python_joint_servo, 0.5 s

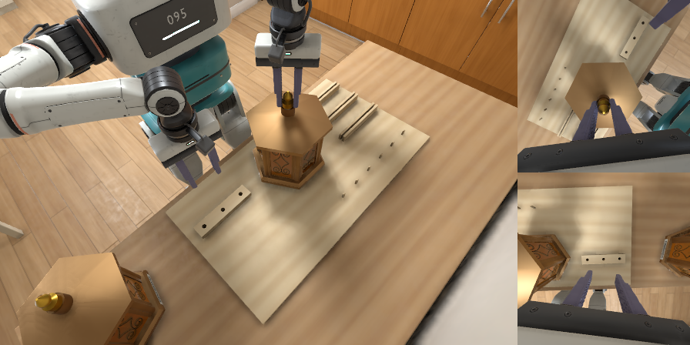R joints 117 39 -111 115 -72 79 75, 397 -149 212, 0 0 -100, -8 -100 0, 54. L joints 106 35 -88 110 107 -96 -150, 392 117 266, 0 0 -100, -72 -69 0, 29. Torso joints 368. Base. Camera 776 -225 781, -45 27 -85, 62 78 -8
right.servo_j([2.044, 0.678, -1.931, 2.000, -1.258, 1.380, 1.303])
right.gripper.move(0.054)
left.servo_j([1.856, 0.607, -1.536, 1.927, 1.861, -1.675, -2.613])
left.gripper.move(0.029)
torso.move(0.368)
base.move(0.000, 0.000, 0.000)

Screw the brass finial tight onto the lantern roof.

right.servo_j([2.045, 0.677, -1.930, 1.999, -1.255, 1.382, 1.303])
left.servo_j([1.913, 0.607, -1.599, 1.924, 1.894, -1.632, -1.904])
left.gripper.move(0.044)
torso.move(0.367)
